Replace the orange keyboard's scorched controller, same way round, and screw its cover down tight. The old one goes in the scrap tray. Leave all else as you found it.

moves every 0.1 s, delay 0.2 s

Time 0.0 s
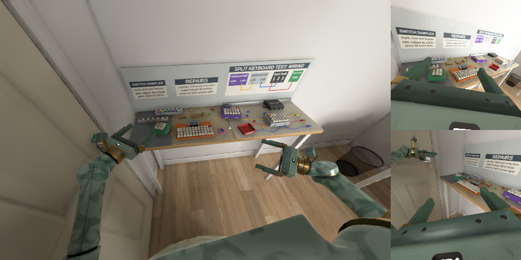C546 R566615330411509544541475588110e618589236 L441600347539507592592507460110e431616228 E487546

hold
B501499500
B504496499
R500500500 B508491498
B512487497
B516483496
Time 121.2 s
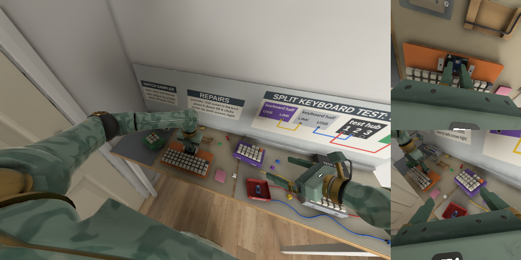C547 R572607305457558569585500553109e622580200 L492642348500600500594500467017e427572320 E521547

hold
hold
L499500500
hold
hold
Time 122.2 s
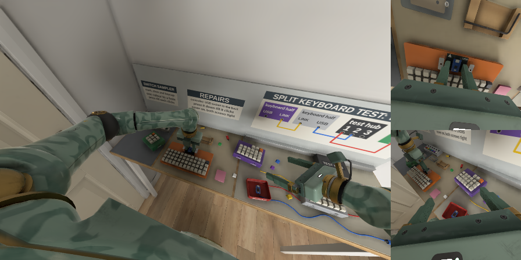C547 R572607305457558569585500553109e622580200 L492640349500600500595500467028e426571321 E521547

L495490519512500496540
L495495524515500494540
L494498526517501494530
L494499526517500494500
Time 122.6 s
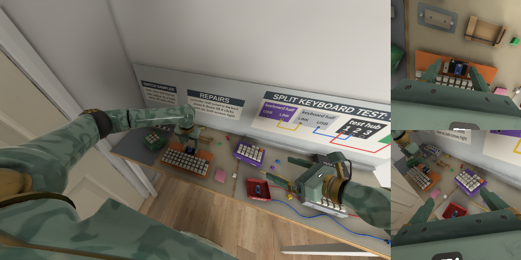C547 R572607305457558569585500553109e622580200 L490635356507598517595499467086e420570320 E521547

L494501526517500493500
L494503526517500493500
L494505526518500494500
L493507526518500494500
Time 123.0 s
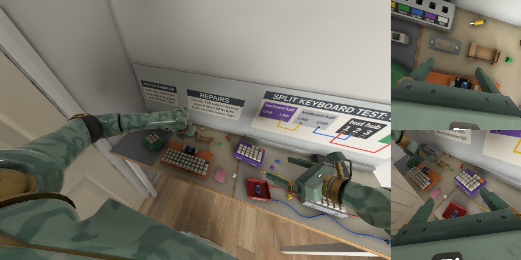C547 R572607305457558569585500553109e622580200 L487636368515590541594499467098e414572316 E521547

L494508523516500494500
L495507520514500494500
L496505515511500496500
L497504509507500498500
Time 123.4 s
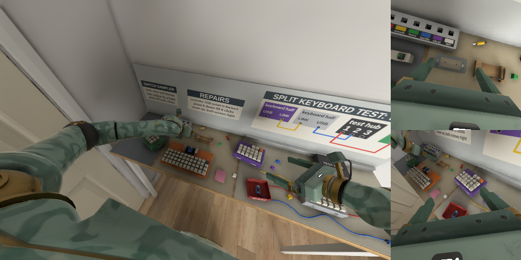C547 R572607305457558569585500553109e622580200 L485639378521577560594500467098e412575313 E521547

L499502504504500498500
L499501502
hold
hold
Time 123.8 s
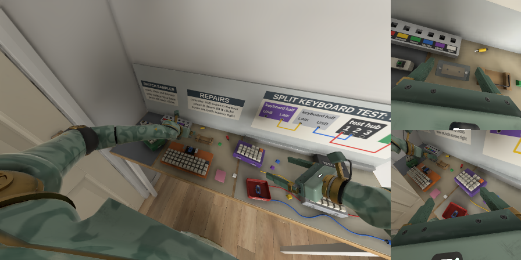C547 R572607305457558569585500553109e622580200 L483640382524570567594500466098e411578311 E521547

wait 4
L500503500
L500508500
L500511499
L500512499500500501500
